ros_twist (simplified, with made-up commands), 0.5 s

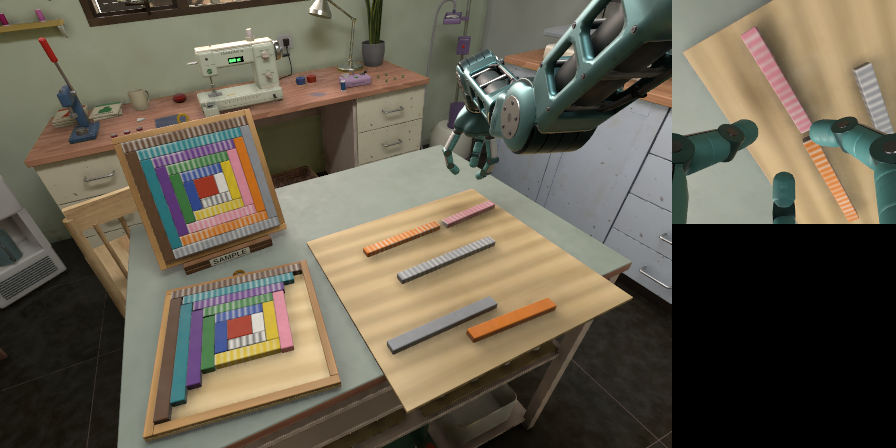R 471 -381 153, 0 0 -100, -30 95 0, 46, tips 0 -31 153, 27 16 152, -27 16 153. Base. Camera 73 330 583, 64 -48 -60, -64 -76 -7

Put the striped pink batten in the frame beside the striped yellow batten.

twist: {linear: {x: 0.001, y: 0.000, z: -0.099}, angular: {x: 0.00, y: 0.00, z: 0.00}}
gripper: {position: 0.046}
thumb: {thumb_x: 0.000, thumb_y: 0.000, thumb_z: 0.000}
index: {index_x: 0.000, index_y: 0.000, index_z: 0.000}
middle: {middle_x: 0.000, middle_y: 0.000, middle_z: 0.000}
cmd_vel: {linear: {x: 0.000, y: 0.000}, angular: {z: 0.000}}
